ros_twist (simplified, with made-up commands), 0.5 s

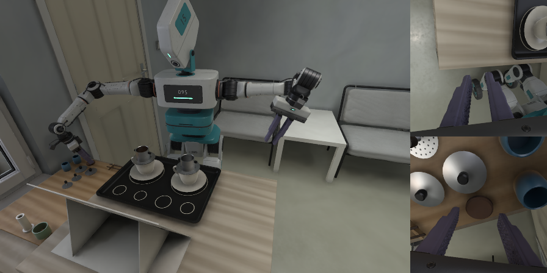R 260 -593 699, -26 22 -94, -65 -76 0, 66. L 401 427 1004, 0 -34 -94, 0 -94 34, 24. Base. Camera 1139 301 1438, -85 -16 -50, -17 98 -3

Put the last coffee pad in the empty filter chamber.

right_twist: {linear: {x: -0.003, y: 0.002, z: -0.033}, angular: {x: 0.00, y: 0.00, z: 0.00}}
right_gripper: {position: 0.066}
left_twist: {linear: {x: 0.000, y: 0.000, z: 0.000}, angular: {x: 0.00, y: 0.00, z: 0.00}}
left_gripper: {position: 0.024}
cmd_vel: {linear: {x: 0.000, y: 0.000}, angular: {z: 0.000}}
